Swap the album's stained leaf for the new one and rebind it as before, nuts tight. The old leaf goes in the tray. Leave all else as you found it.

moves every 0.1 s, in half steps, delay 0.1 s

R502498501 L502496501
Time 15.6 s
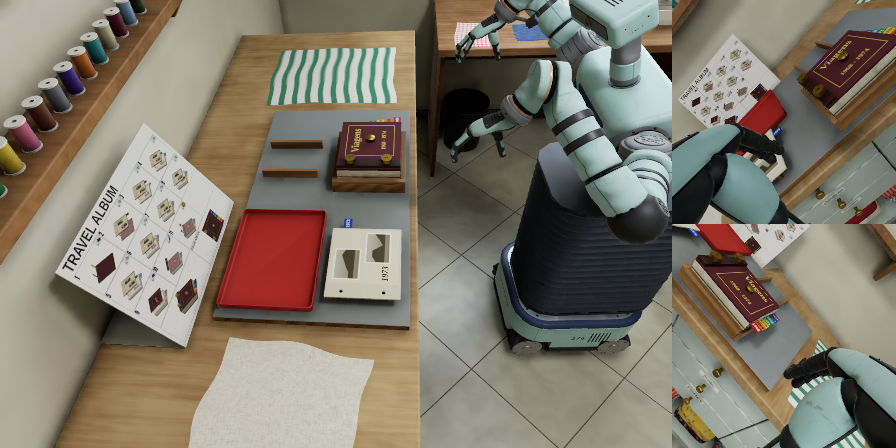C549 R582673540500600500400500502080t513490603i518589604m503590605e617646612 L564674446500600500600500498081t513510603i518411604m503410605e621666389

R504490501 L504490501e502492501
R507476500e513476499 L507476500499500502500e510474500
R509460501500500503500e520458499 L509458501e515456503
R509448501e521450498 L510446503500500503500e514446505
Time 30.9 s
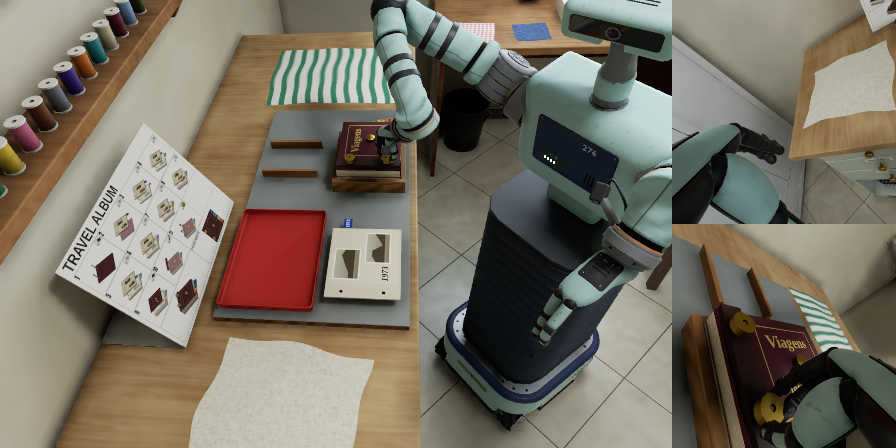C549 R517697475502600503453498588012t511525603i521555607m504545604e522627520 L567649333500600500583500556081t513510603i518411604m503410605e652634327

R502498501500500500500
hold
hold
hold
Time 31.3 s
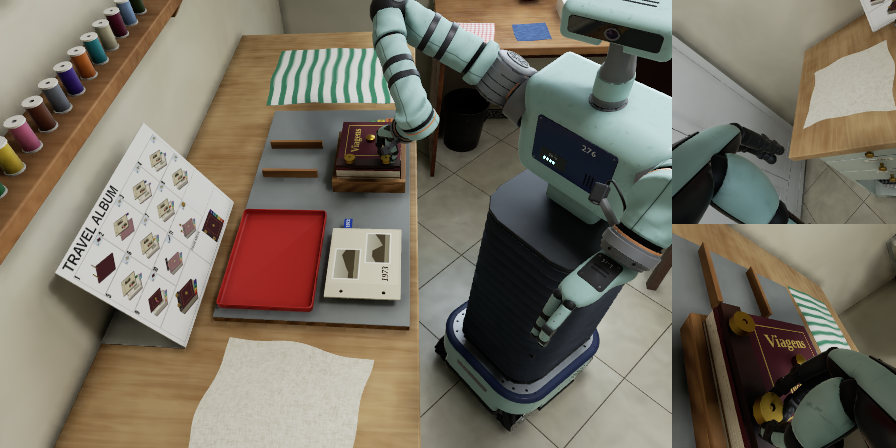C549 R518697475502600503454498589012t512525604i521555607m504544604e522627520 L567649333500600500583500556081t513510603i518411604m503410605e652634327

hold
R502498501500500500500
hold
Rt502521492m500494496
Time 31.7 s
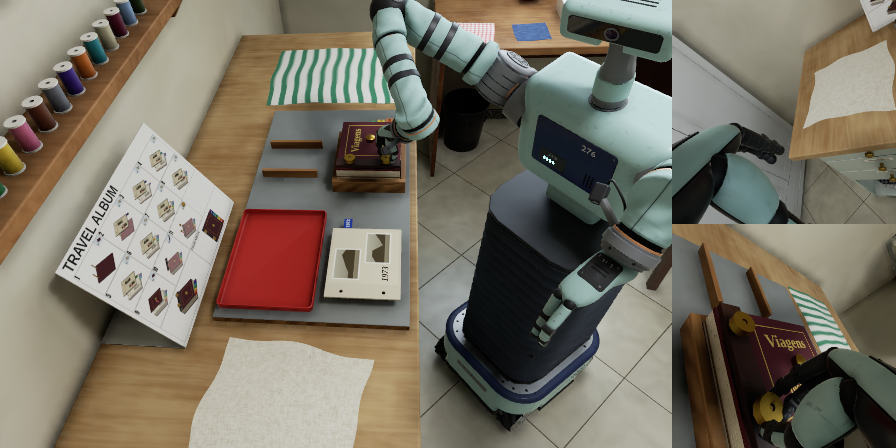C549 R518697475502600503454498589012t512525604i521555607m504544604e522626520 L567649333500600500583500556081t513510603i518411604m503410605e652634327

hold
R500496500497500500500t501513496i498488497m500496498
R491496496495500504500t500502500i500498500m500499500
R486496492494500505500t500499500i500501500m500501500
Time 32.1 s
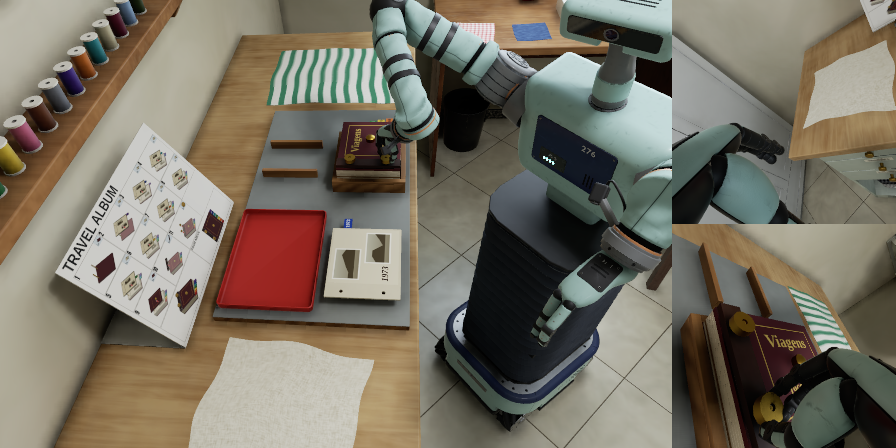C549 R517696475501600502454499589013t511524604i521555607m503545605e522627521 L567649333500600500583500556081t513510603i518411604m503410605e652634327

R487496491495504504500t501499500i499501500m500501500
R487498494499512502500t502498500i499502500m501501499
R489500495500522500500t502498500i499502500m501500499
R492500494500542500500t502494500i499507499m501508499
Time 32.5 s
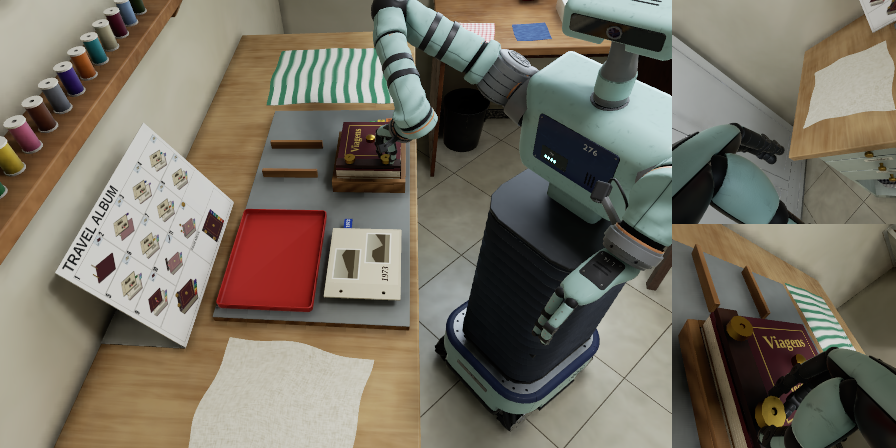C549 R516696474500600501460499592020t511521604i520558607m503551606e522627520 L567649333500600500583500556081t513510603i518411604m503410605e652634327

R497498498499576502500t502489500i500508498m501513498
R503496500499600502500t501491500i500505498m502512497
R503496502499606502500t500497500i500501499m503509498
R504498505499606502500t500503501m501502501
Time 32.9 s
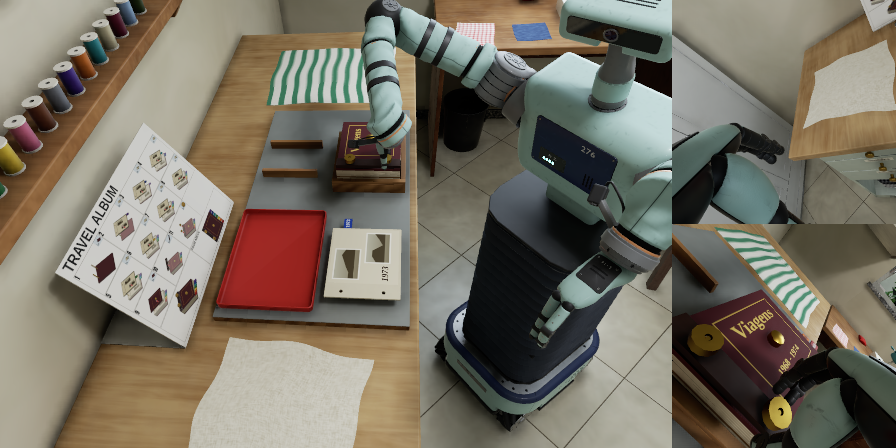C549 R515696473499600500530500595040t513512604i520564605m505566604e519632519 L567649333500600500583500556081t513510603i518411604m503410605e652634327

R504498505500608500500t500504500m500498501
R502498504498608499500t500503500m500497501
R503498502498606499500
R503498502500606500500
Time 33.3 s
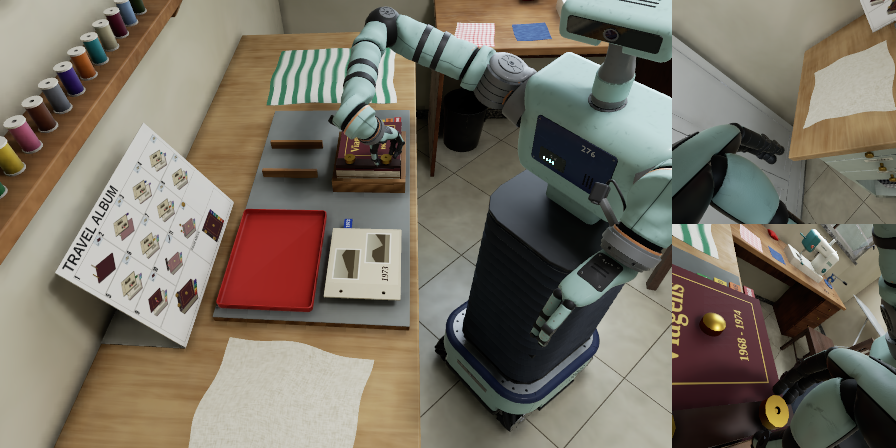C549 R516696474500600500586500551036t513515604i520564605m505564605e519639525 L567649333500600500583500556081t513510603i518411604m503410605e652634327

R502498501499606502500
R502498501499608502500
R503498502497608500500
R503498502497608500500
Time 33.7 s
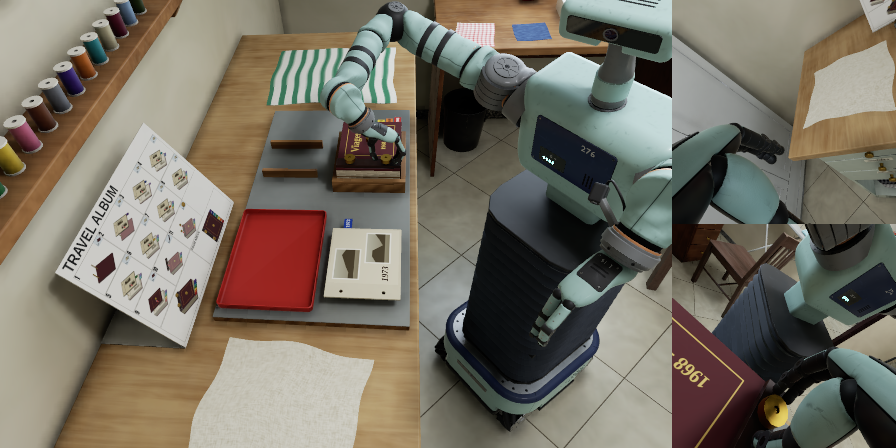C549 R516696474500600501592501461035t513515604i520564605m506564605e529642542 L567649333500600500583500556081t513510603i518411604m503410605e652634327

R503496502499608502500
R504498501499606502500
R504498501497606500500
R504496501498608503500e572492544
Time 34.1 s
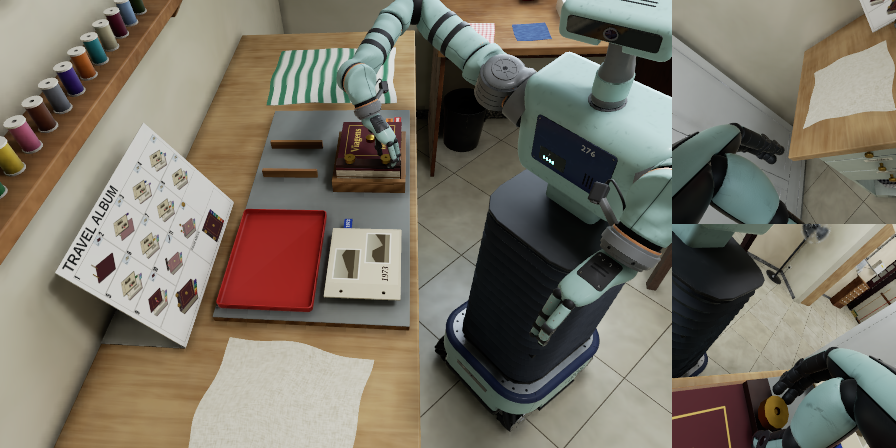C549 R516696474500600501534501406035t513515604i520564605m506564605e545638554 L567649333500600500583500556081t513510603i518411604m503410605e652634327

R504496501498608503500
R504496498496588502500
R504496498496546502500
hold
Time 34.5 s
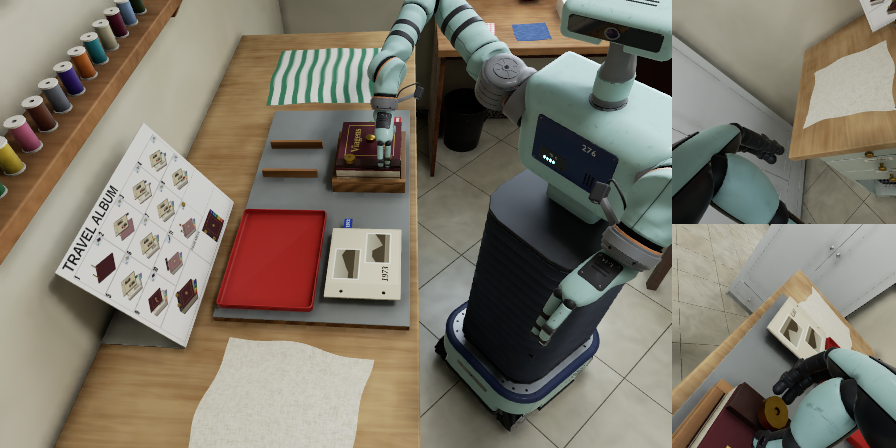C549 R516696474500600500472500404035t513515604i520564605m506564605e555636559 L567649333500600500583500556081t513510603i518411604m503410605e652634327

hold
hold
R503498502500500500500
Rt500501500i500498500m500499500
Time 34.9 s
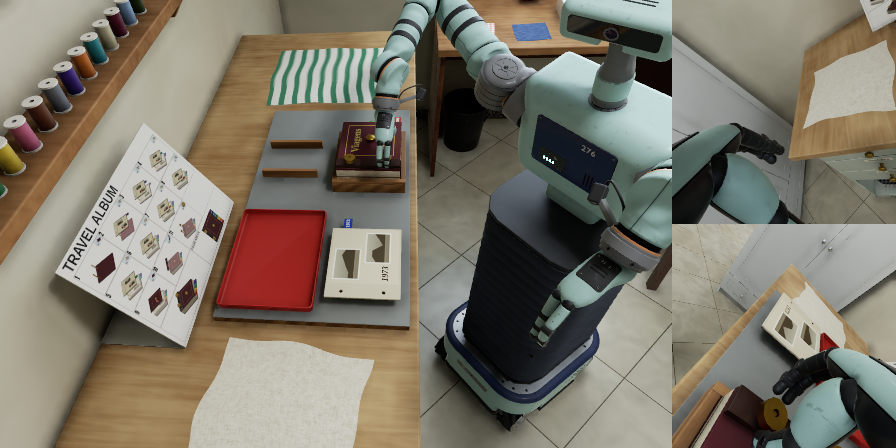C549 R516696474500600500472500404035t513515604i520564605m506564605e556636559 L567649333500600500583500556081t513510603i518411604m503410605e652634327

Rt500504500i500495500m500495500
hold
Rt500504500i500495500m500496500
Rt500504500i500495500m500496500
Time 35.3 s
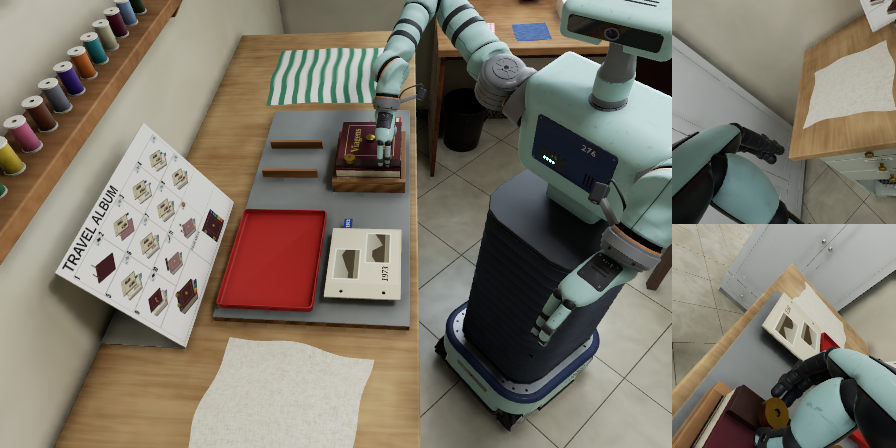C549 R516696474500600500472500404028t513518604i520559605m506559605e556636559 L567649333500600500583500556081t513510603i518411604m503410605e652634327

Ri500495500m500496500
Rt500504500i500495500m500496500
Rt500504500i500500499m500501500
Rt500507499i500496499m500497499
Rt501515495i499491497m499493497
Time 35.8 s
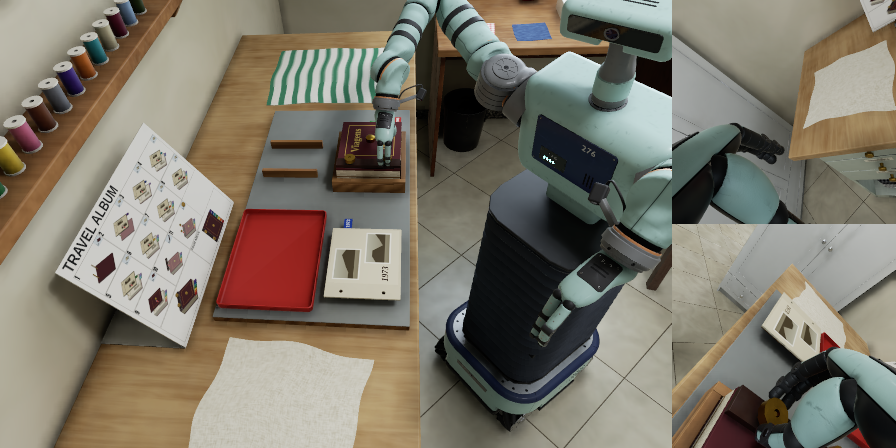C549 R516696474500600500472500404022t513522605i520556605m506557605e555636559 L567649333500600500583500556081t513510603i518411604m503410605e652634327

R502496501500498500500t502523491i498487496m499488495
R502498501500480500500t502522492i498487496
R502498501501458498500t502522492i498486496m500489496
R502496501503432500500
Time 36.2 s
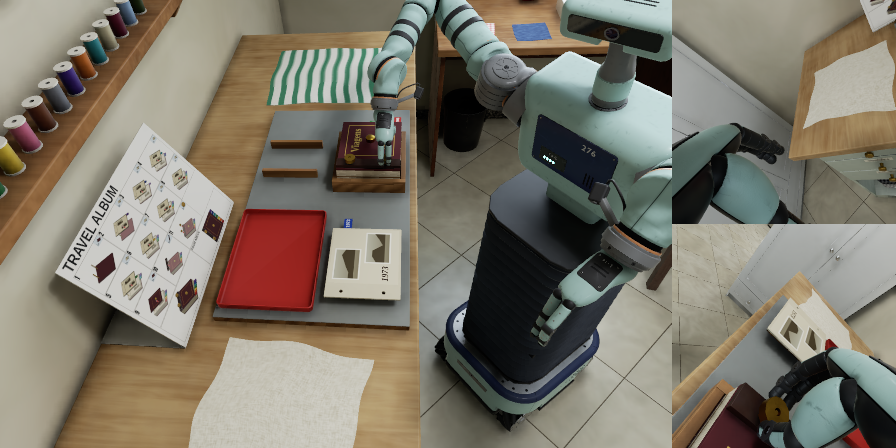C549 R516696474500600500488500401018t513524604i521554605m505555604e553637559 L567649333500600500583500556081t513510603i518411604m503410605e652634327

R502496501502408501500
R502498501500396500500
R502498501500392500500
R502496501500392500500
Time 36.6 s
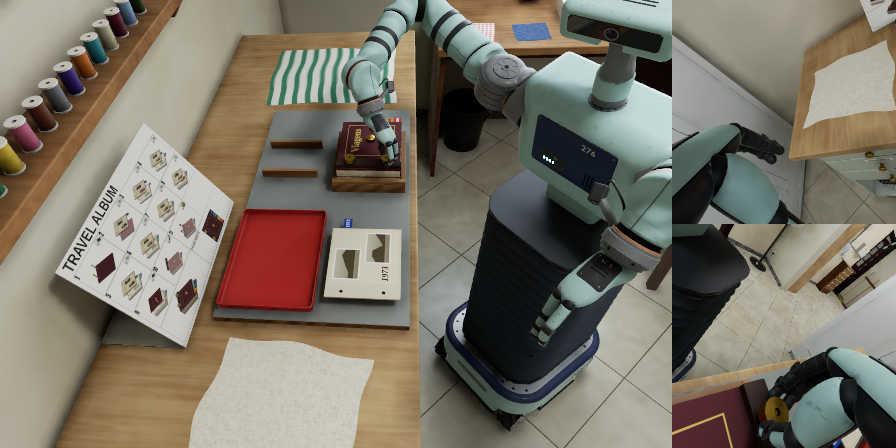C549 R516696474500600500560500420018t513524604i521554605m505555605e539639551 L567649333500600500583500556081t513510603i518411604m503410605e652634327

R503498500501392498500
R503498500503392500500e430512429
R502496501502392501500
R502496501502394501500
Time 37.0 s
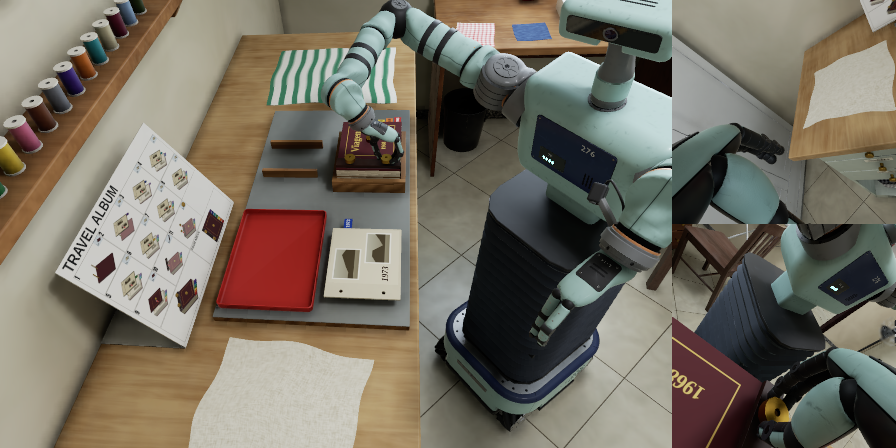C549 R516696474501600500598499480018t513524604i521554605m505555605e528642541 L567649333500600500583500556081t513510603i518411604m503410605e652634327

R503498500502394501500e461488431
R503498500502394501500
R502496501500392503500
R502496501500392503500
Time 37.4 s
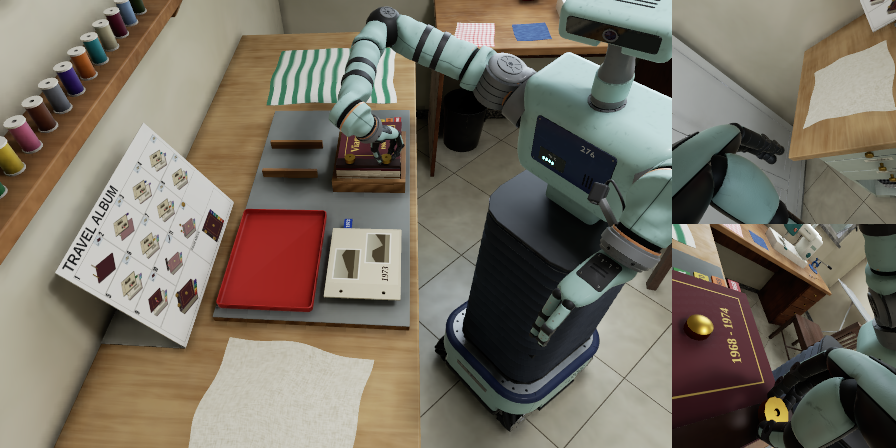C549 R516696474501600500582499558018t513524604i521554605m505555605e520640527 L567649333500600500583500556081t513510603i518411604m503410605e652634327

R503496500502392501500
R502496501502392501500
R502496501499392502500
R502496501499392502500
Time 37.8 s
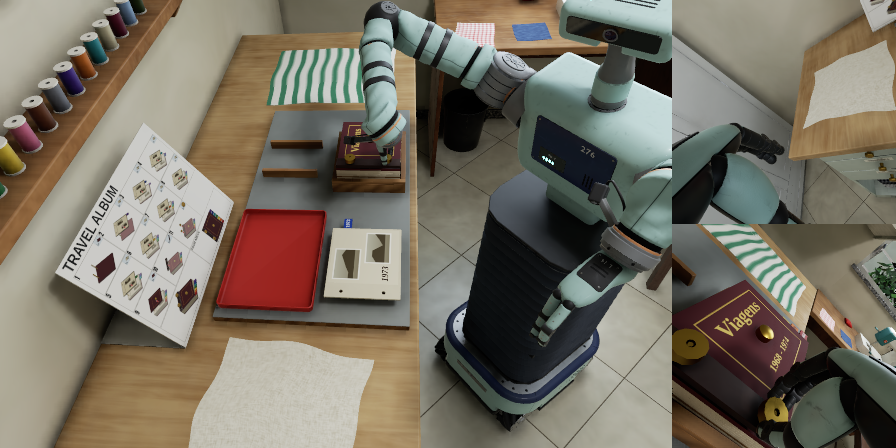C549 R516696474501600500513499599018t514524604i521554606m505555605e519633519 L567649333500600500583500556081t513510603i518411604m503410605e652634327

R502496501500396500500
R502496501500430500500
R502496501499472502500
hold
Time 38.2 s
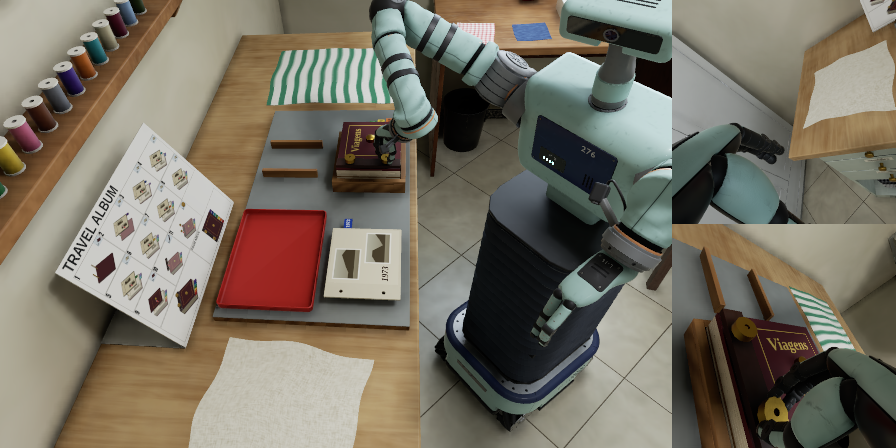C549 R516696474500600501452500588018t514524604i521554606m505555605e522628522 L567649333500600500583500556081t513510603i518411604m503410605e652634327

hold
R500496500500502500500t501514496i498492498m500494498
R500496500500504500500t500502500i500499500m500499500
R502498501500506500500t500499500i500501500m500501500
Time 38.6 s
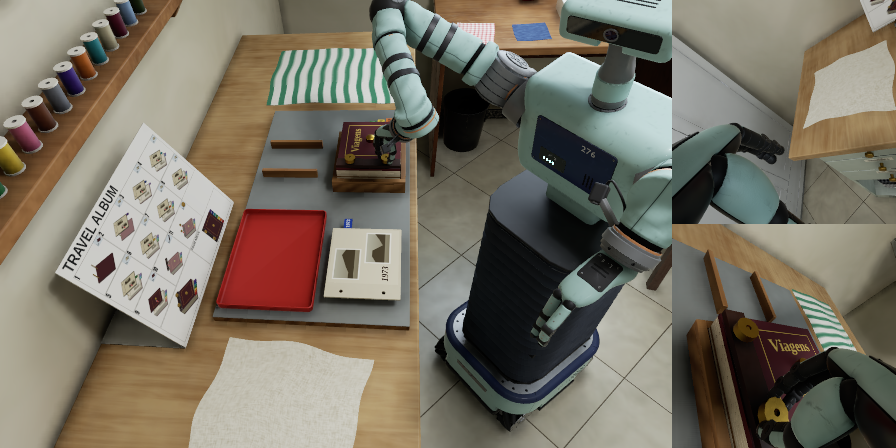C549 R516696474500600501453500588018t514523604i521554606m505555605e522628522 L567649333500600500583500556081t513510603i518411604m503410605e652634327

R502498501500510500500t500499500i500501500m500501500
R502498501500520500500t500499500i500502500m500502500
R502498501500536500500t500498500i500502500m500502500
R502498501500566500500t500493499i499508499m500508499
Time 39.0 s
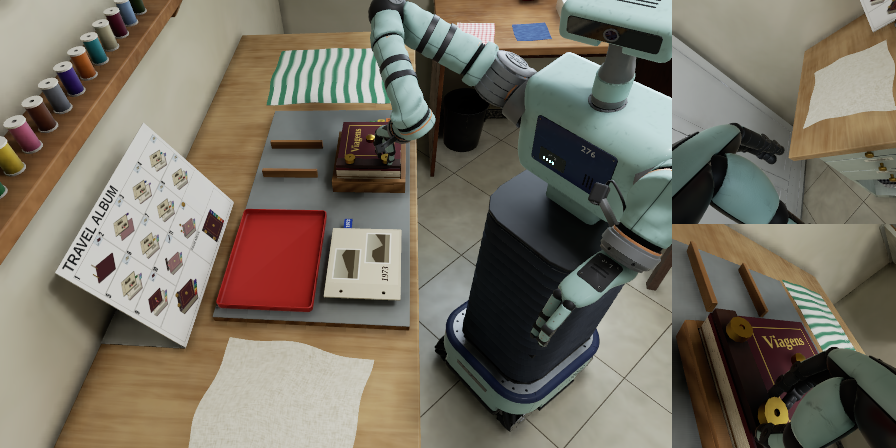C549 R516696474500600501469500595024t513521605i521557606m505557605e521629520 L567649333500600500583500556081t513510603i518411604m503410605e652634327

R502498501499594502500t500493500m500506500
R500498503499604502500t500496500i499505500
R500498503500606500500
R502498504500606500500
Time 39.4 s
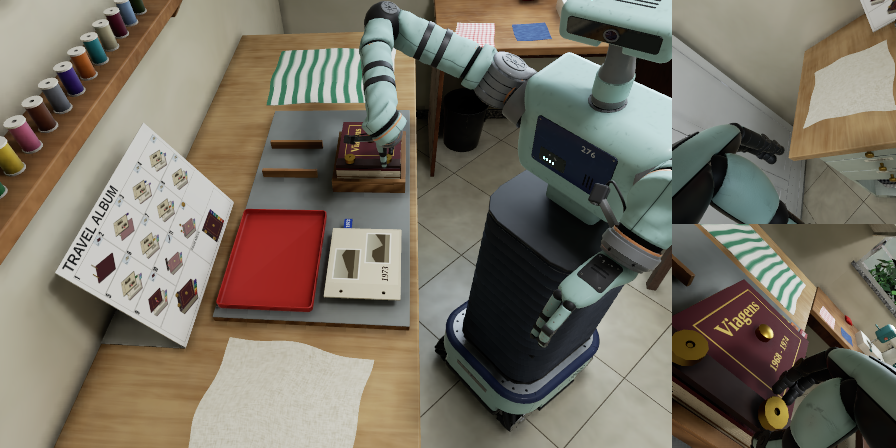C549 R516696474500600500534500594036t513515604i520564605m505563605e519633520 L567649333500600500583500556081t513510603i518411604m503410605e652634327

R503498502500606500500
R503498502500606500500e512524543
R500498503500606500500
R502498501499606502500
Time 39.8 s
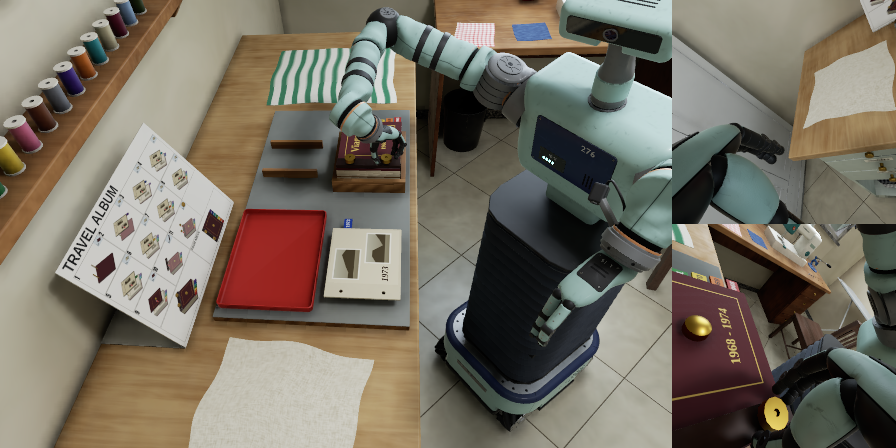C549 R516696474500600501592500538036t513515604i520564606m505563605e520640527 L567649333500600500583500556081t513510603i518411604m503410605e652634327

R503498502499608502500
R503498502499608502500
R502498501499606502500
R502496501499606502500
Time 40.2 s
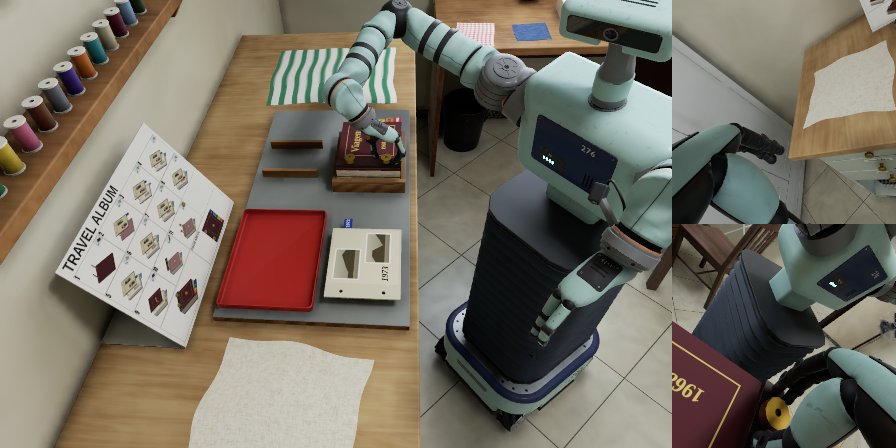C549 R516696474500600501586501449036t513515604i520564606m505563605e532641545 L567649333500600500583500556081t513510603i518411604m503410605e652634327

R504496501499608502500
R504498501499606502500
R504498501499606502500e572488544
R504498501498606503500
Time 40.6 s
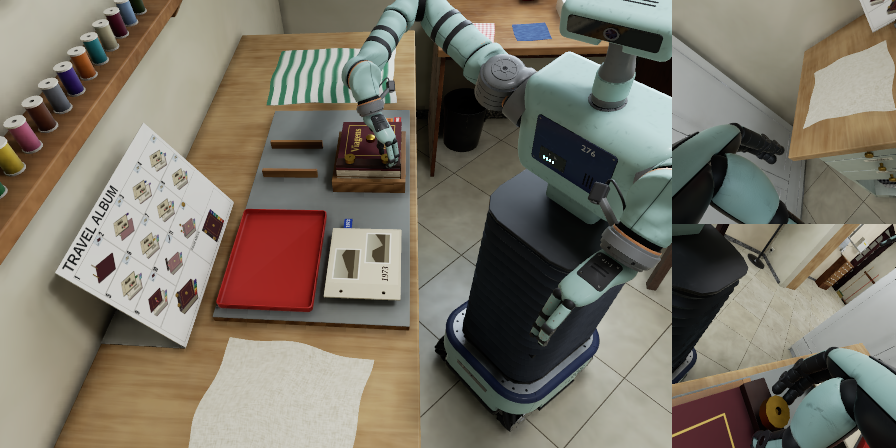C549 R516696475501600502520502402036t513515604i520564606m505563605e548638556 L567649333500600500583500556081t513510603i518411604m503410605e652634327

R503496500498600503500
R504496498496560502500
R504496498496518502500
R503498500499502502500
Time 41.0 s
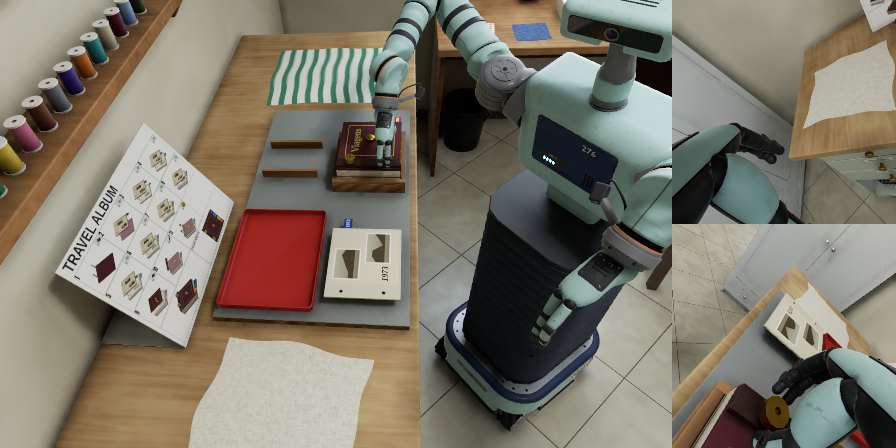C549 R517696474501600500473500404036t513515604i520564606m505563605e555635559 L567649333500600500583500556081t513510603i518411604m503410605e652634327

hold
hold
hold
hold
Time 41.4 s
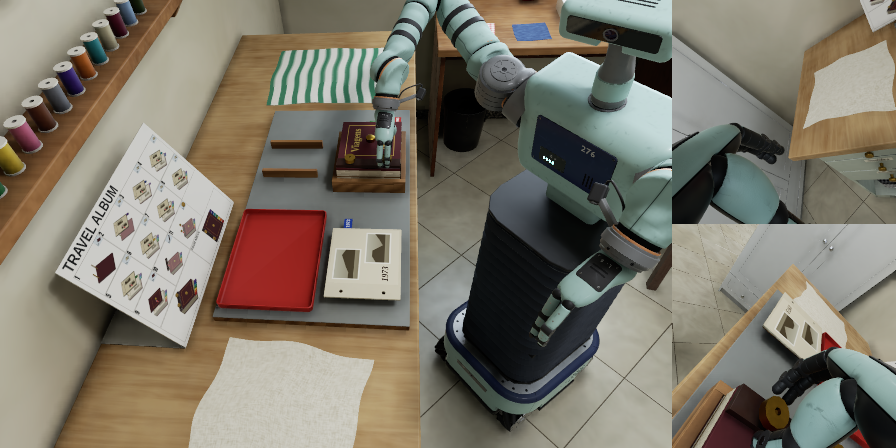C549 R517696474500600500472500404036t513515604i520564606m505563605e556635559 L567649333500600500583500556081t513510603i518411604m503410605e652634327

hold
hold
R503498502
hold
hold
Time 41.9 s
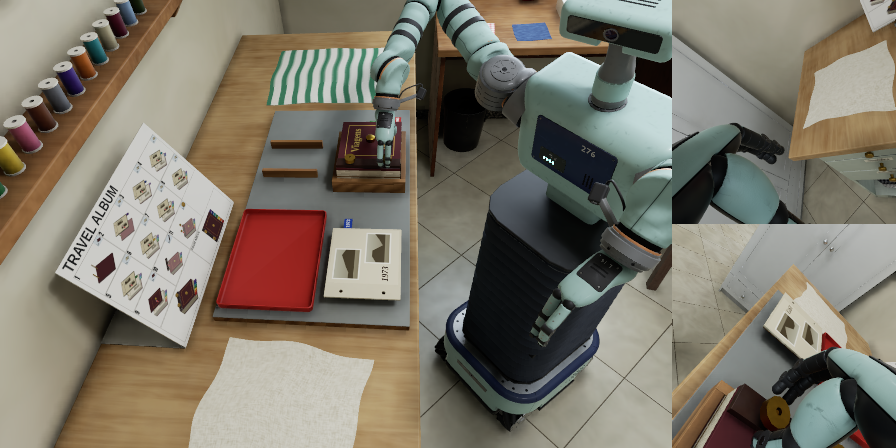C549 R517696474500600500473500404036t513515604i520564606m505563605e556635559 L567649333500600500583500556081t513510603i518411604m503410605e652634327

hold
Rt500505500i500494500m500495500
hold
Rt499505500i500493500m500495500
Rt499504500i500493500m500495500
Rt500504500i500493500m500499500
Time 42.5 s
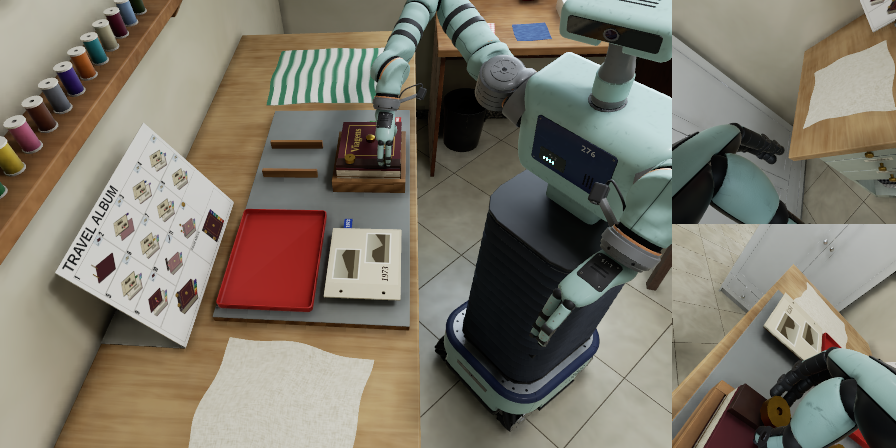C549 R517696474500600500473500404026t513519604i520558606m505559605e556635559 L567649333500600500583500556081t513510603i518411604m503410605e652634327

Rt500504500i500499499
Rt500504500
Rt500503499i499494498m500497499
Rt501511497i498488498m500492498
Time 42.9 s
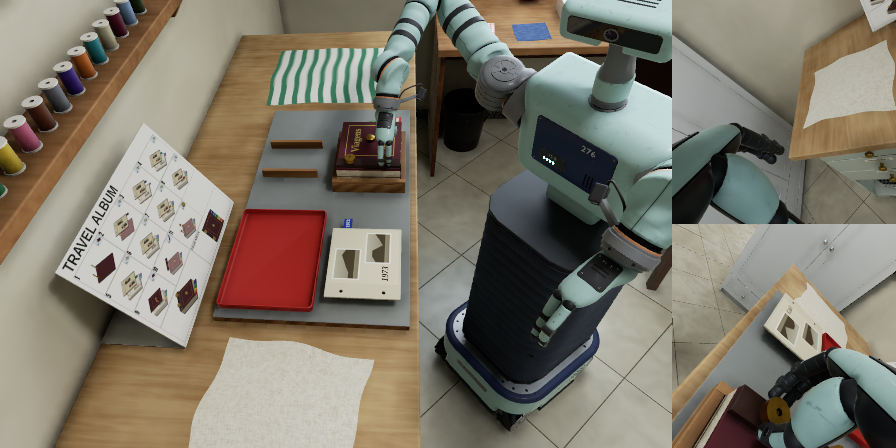C549 R517696474500600500473500404021t513523605i521556605m505559606e556635559 L567649333500600500583500556081t513510603i518411604m503410605e652634327

Rt502515495i498486497m500489496
R502496501500488500500t502517494i498486496m500489496
R500496503500466500500t502520493m499489496
R500498503500438500500t502518494i497489496m499491496
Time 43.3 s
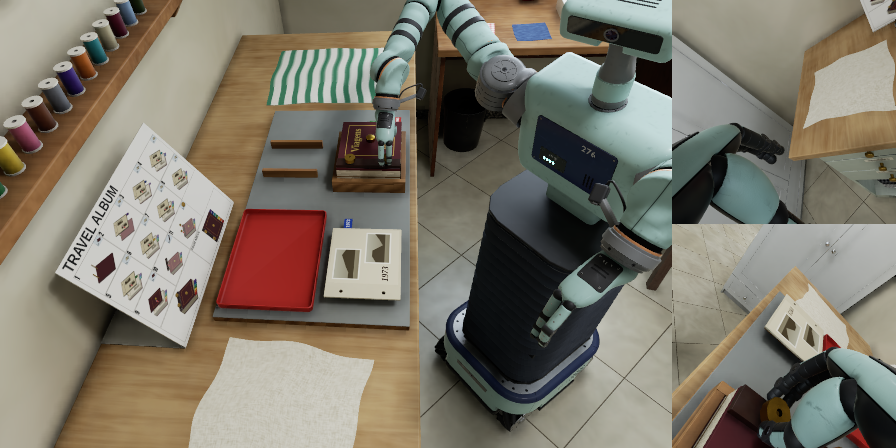C549 R517696474500600500476500403018t513524604i521553606m505557605e556635559 L567649333500600500583500556081t513510603i518411604m503410605e652634327

R500498503502412501500t501516495m500491497
R500496503500398500500t501518494i497488496m500490496
R502496501500394500500t501520493i498487496
R500498500500392500500t501521492i498486495m500489496
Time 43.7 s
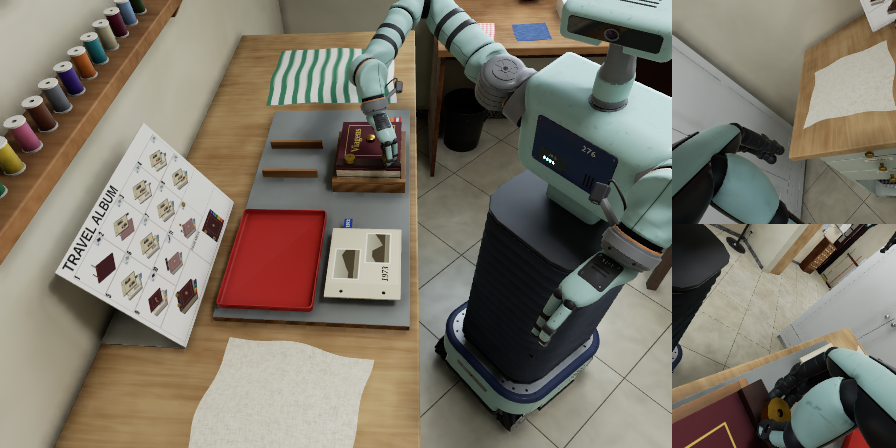C549 R517696475500600500546500411017t514524604i520553606m505556605e541639552 L567649333500600500583500556081t513510603i518411604m503410605e652634327

R502496501501392498500
R503496500503392500500i497487495e430510433
R503496500502394501500
R503496500502394501500
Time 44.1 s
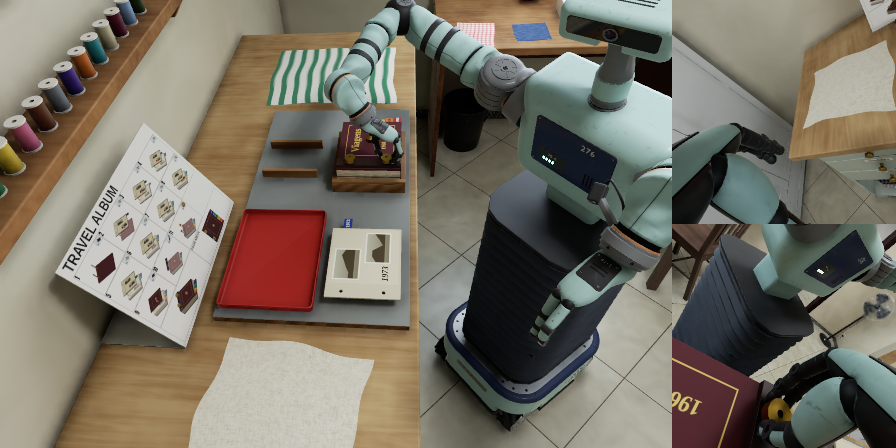C549 R517696475500600500593500464016t513524604i521551605m505555605e530642542 L567649333500600500583500556081t513510603i518411604m503410605e652634327

R504496498503392500500
R504496498502392501500
R504496498502392501500t500523491i498489496m500491496e476478441
R506496499502392501500
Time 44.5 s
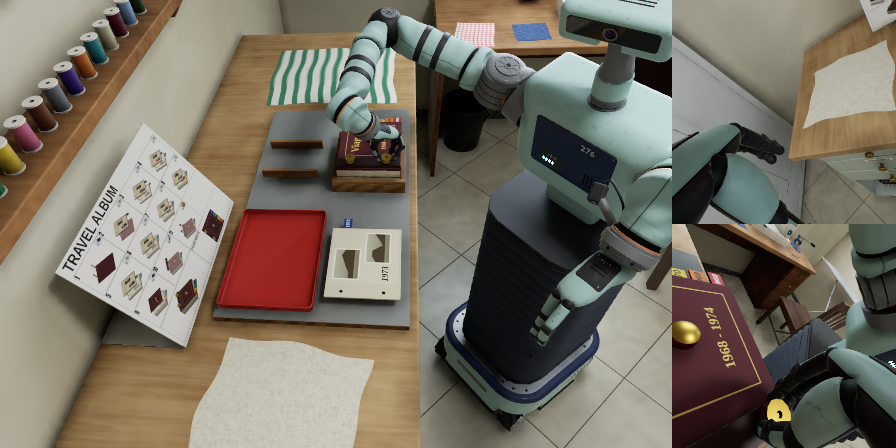C549 R516696475500600499585500553017t514524604i520551605m505555605e519640526 L567649333500600500583500556081t513510603i518411604m503410605e652634327

R506496499502394501500
R506496499502392501500
R504496501502392501500
R504496501502392501500t498522492i498488496
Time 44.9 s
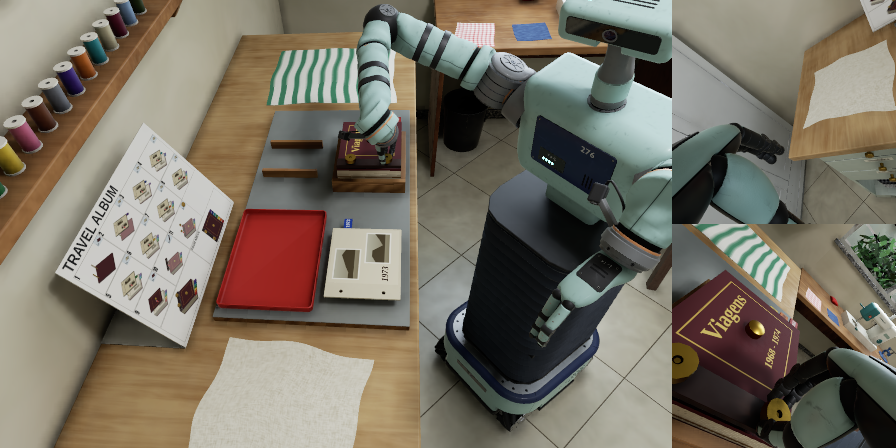C549 R516696474500600500529500596017t515524604i520552605m505555605e519634521 L567649333500600500583500556081t513510603i518411604m503410605e652634327

R506496502500392500500
R505496503500416500500
R505496503502460501500
hold
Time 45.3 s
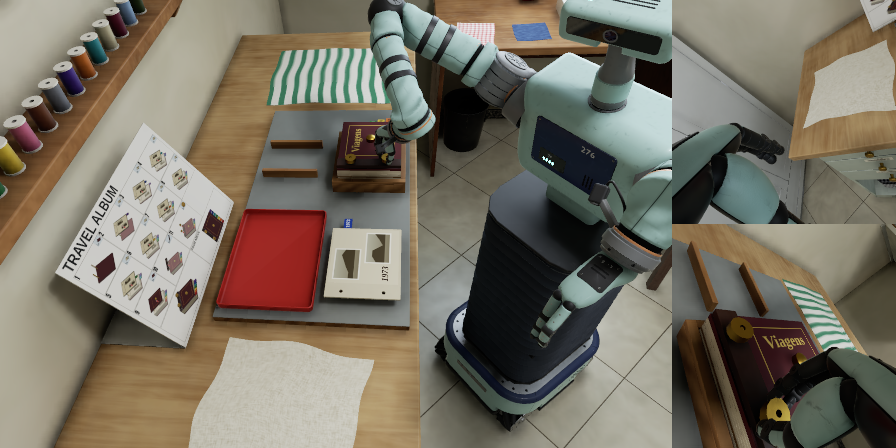C549 R516696474500600500456500590017t514524604i521552606m505555605e522629522 L567649333500600500583500556081t513510603i518411604m503410605e652634327

hold
hold
R503496502
hold
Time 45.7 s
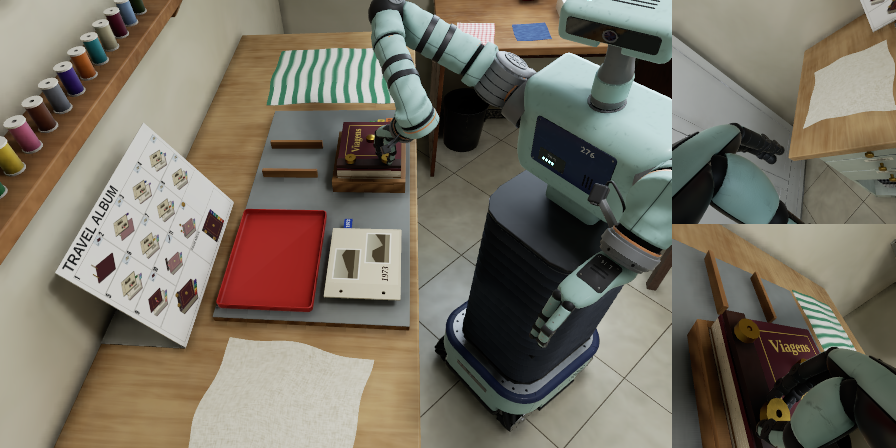C549 R516696474500600501452499588017t514524604i521552606m505555605e522629522 L567649333500600500583500556081t513510603i518411604m503410605e652634327

hold
Rt497522491
Rt498514496i499493498m500495498
R504496505t500502500i500499500m500499500
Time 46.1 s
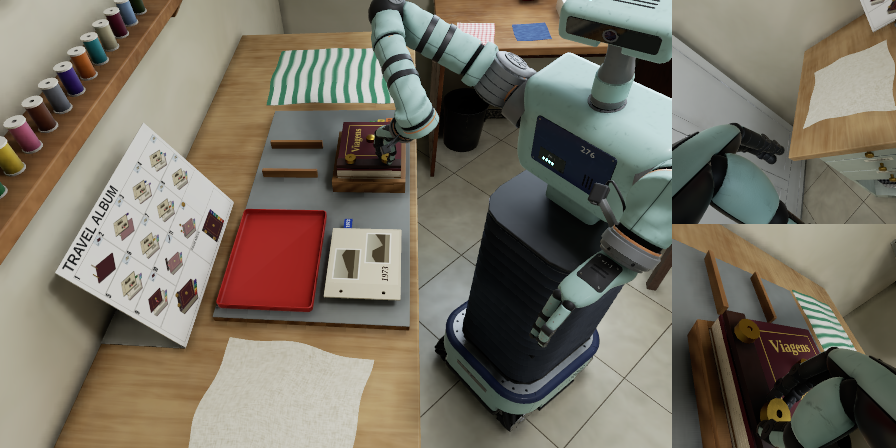C549 R516696474500600501452499588017t513524604i521552606m506555605e522629522 L567649333500600500583500556081t513510603i518411604m503410605e652634327

R505496506500504500500t501499500i500501500m500501500
R504496505500508500500t500499500i499502500m500501500
R503498502499514502500t499499500i499502500m500502500
R503498502499524502500t499499500i500502500m500503500
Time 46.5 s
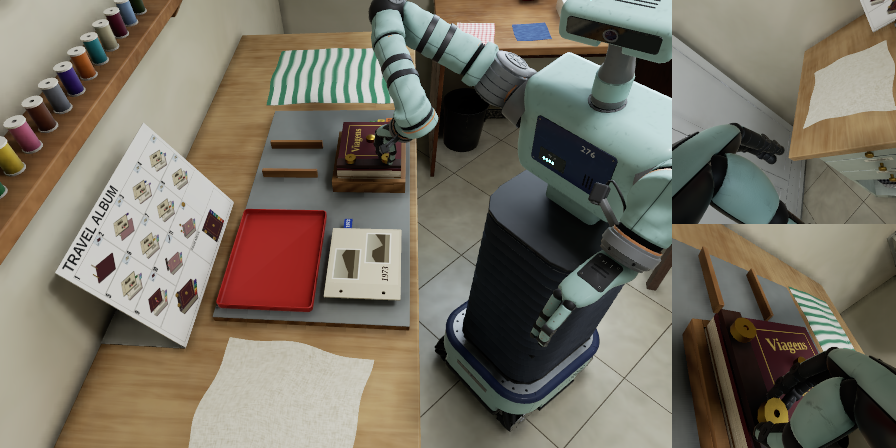C549 R517696474500600501457499590022t515521605i521555606m506557605e522629521 L567649333500600500583500556081t513510603i518411604m503410605e652634327

R502498501500544500500t499494499i500510499m500507500
R500498500500574500500t499493500i499511499
R500496500499598502500t499495500i499507499m500503500
R502498501499606502500t499499500i499501500m500501500
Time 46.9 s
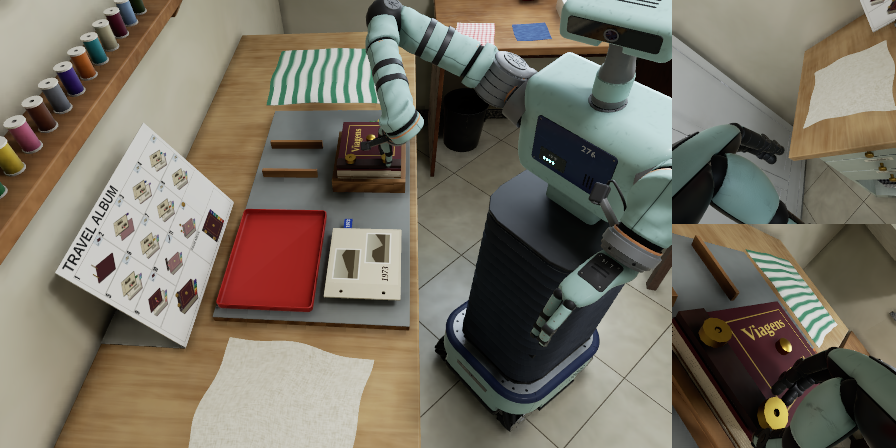C549 R517696474500600500510500600036t513515604i520565605m506563605e519632519 L567649333500600500583500556081t513510603i518411604m503410605e652634327

R500498503500606500500
R500498503500606500500
R502498504499606502500
R503498502499606502500
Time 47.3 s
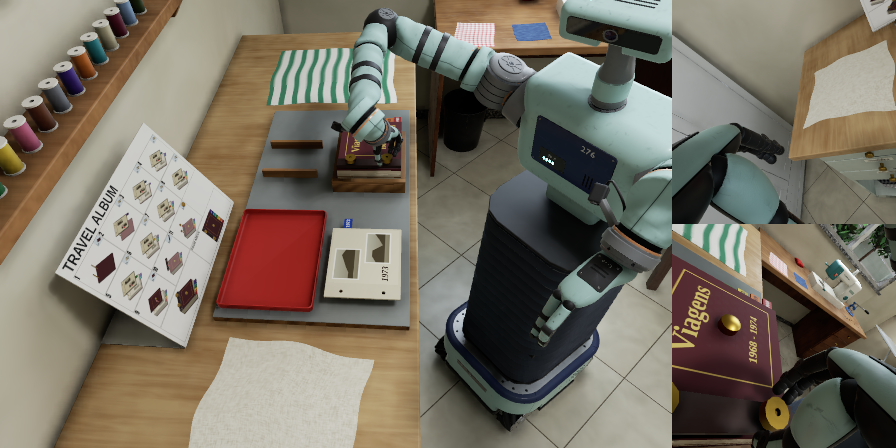C549 R517696474500600500580500560035t513515604i520563605m506563605e519641526 L567649333500600500583500556081t513510603i518411604m503410605e652634327

R502498501500606500500
R502498501500608500500
R502496501499608502500
R502496501497606500500
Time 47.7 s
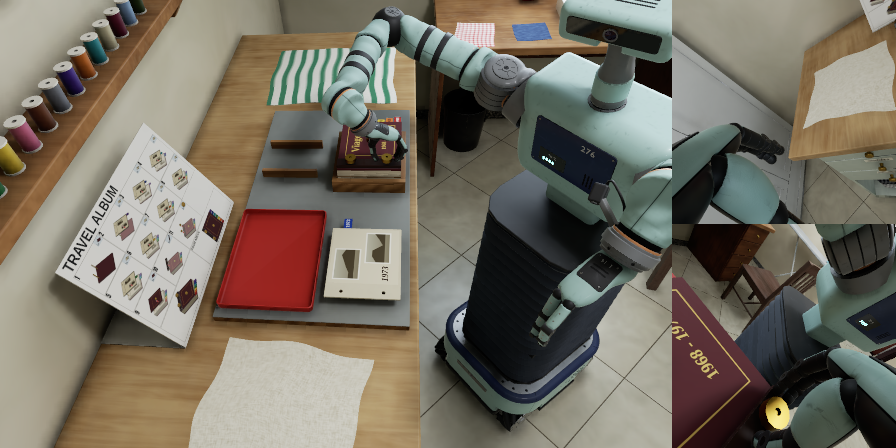C549 R516696474500600501598500481035t513515604i520563605m506563605e526644539 L567649333500600500583500556081t513510603i518411604m503410605e652634327

R502498501497606500500
R503498500499608502500
R503496500499608502500
R503496500498606503500
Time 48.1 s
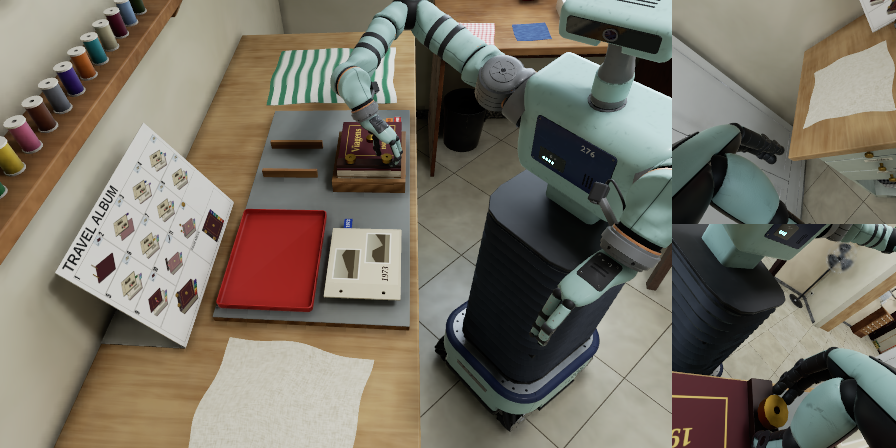C549 R516696474501600501553501415035t513515604i520563605m506563605e541639552 L567649333500600500583500556081t513510603i518411604m503410605e652634327

R503498500498606503500e572484541
R504498501499606502500
R504496498496590502500
R504496498496546502500
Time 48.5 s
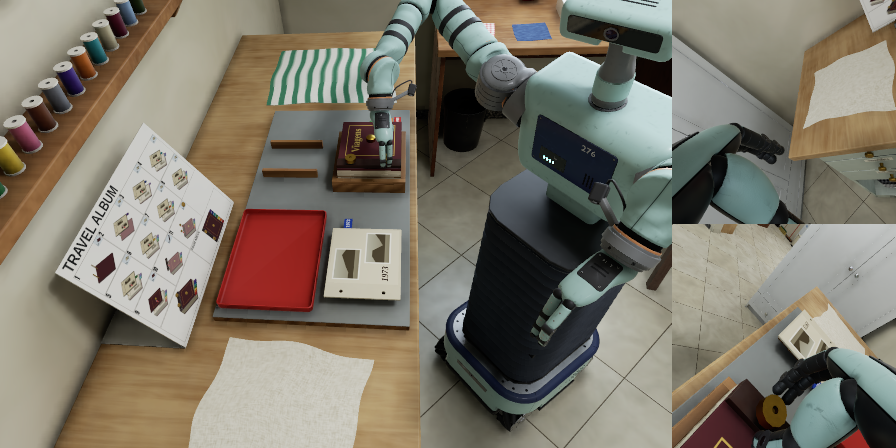C549 R516696474500600501478501403035t513515604i520563605m506563605e555635558 L567649333500600500583500556081t513510603i518411604m503410605e652634327

R504496498499512502500
hold
hold
Rt500504500i500495500m500496500
